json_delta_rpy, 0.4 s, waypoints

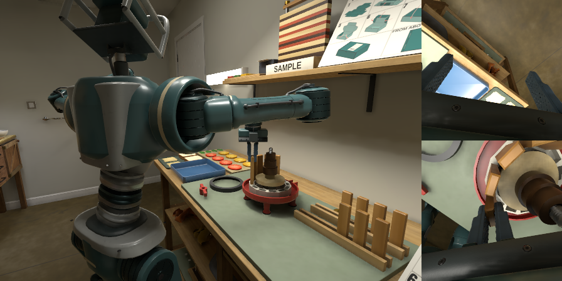R 452 -199 206, 0 0 -100, 48 -88 0, 11. L 302 359 353, 0 0 -100, 0 100 0, 110. Base. Camera -351 -561 461, 80 56 -20, 57 -82 -2

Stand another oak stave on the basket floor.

{"right": {"position": {"x": 0.1, "y": -0.1, "z": -9.3}, "grip": 0.00}, "left": {"position": {"x": -0.2, "y": 0.0, "z": 0.0}}, "base": {"forward": 0.0, "left": 0.1, "turn_left": 0.0}}
